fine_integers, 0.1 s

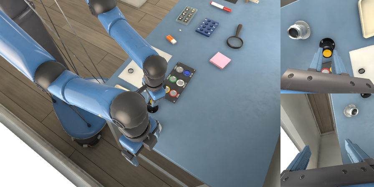R 685 -299 198, 16 -2 -99, 21 98 1, 94. L 618 -82 69, 0 0 -100, -80 60 0, 26. Camera 749 -426 767, -24 44 -87, 90 44 -3
68456,-29862,19777,3117,29621,-83,9400,61830,-8212,6916,14060,-28050,10,2643

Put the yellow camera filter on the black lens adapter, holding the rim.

68469,-29868,19760,3119,29624,-86,9400,61903,-8121,6878,6988,-30585,-8,2380
